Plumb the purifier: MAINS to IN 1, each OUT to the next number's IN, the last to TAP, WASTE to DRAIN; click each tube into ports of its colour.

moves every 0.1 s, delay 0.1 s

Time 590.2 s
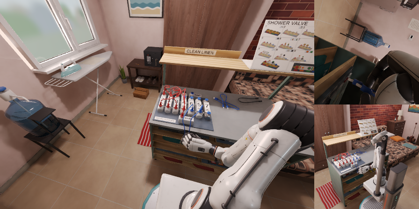C544 R561687360479528594403503477002t525549655i526583657m509562606r486557594l470555584e592561295 E514543

Rt500502498i500497498m499500499r499500499l500500499
Rt501506496i501494496m500500496r500500496l501500497
Rt501511495i501492495m500499495l501501496
Rm500500495r500500496l501501496
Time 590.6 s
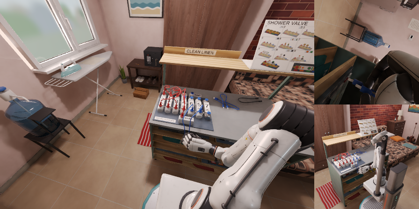C544 R561687360479528594403503477000t525549654i526580656m509562603r486557591l470556582e592561295 E514543

Rt501510496i502491496m500500495r500500496l501501496
Rm500500495r500500496
Rm500500496r500501496l500501497
Rm500500496r499501496l500501497
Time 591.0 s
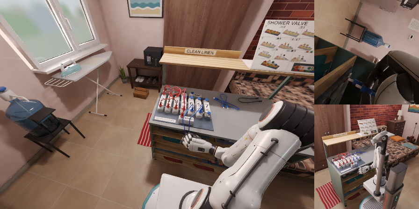C544 R561687360479528594403503477000t524550654i526580656m509562597r486557587l470557578e592561295 E514543

Rm500500496r499501496l500501497
R502500496t502516493i502485492m500501496l500501497
R507500490499501499500t504524488i504478487r500502498
R514499483t504525487i505478486m500502498r500502498l500501498
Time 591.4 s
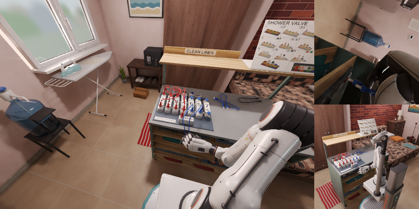C544 R561687359479529594403504477000t524551653i526580656m509562591r486558582l469558574e593561294 E514543

R521498477499500498500i505477486m500501498r500502498
R530495474497499497500r499502498
R539491473495499495500
R544487474493498493500
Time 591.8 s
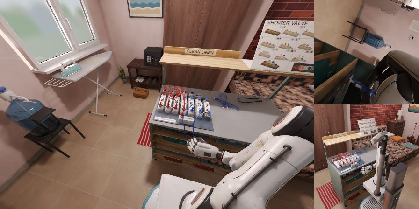C544 R572686349480532593403506477000t524552653i526580656m509564589r486561580l469559573e596557283 E514543

R546485474493497493500
R546481476493498493500
R545476479493498493500
R539467484495498493500
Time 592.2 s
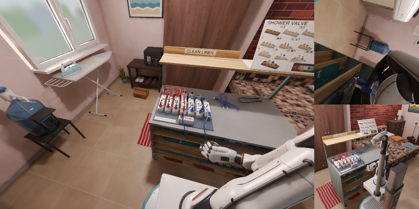C544 R589681339480541589405512473000t524552653i526580656m509563589r485561580l469559572e593552274 E514543

R533457490497498493500
R526451496498498493500
R522448500499499493500
R519447505499499493500
